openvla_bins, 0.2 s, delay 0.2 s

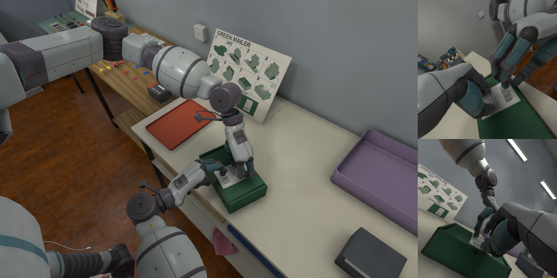R 20 118 781, 70 9 71, 50 -77 -40, 22, tips 21 37 153, 30 79 154, 6 80 154. L 101 100 815, 8 65 76, -44 -66 61, 30, tips 21 -33 154, 30 -83 155, 6 -84 155. Base. Camera 778, -7 -65 -75

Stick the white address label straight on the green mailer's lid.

145 146 105 125 114 113 113 128 122 128 128 133 128 128 134 128 136 127 132 128 128 128 65 130 127 128 128 128 128 128 129 128 128 128 128
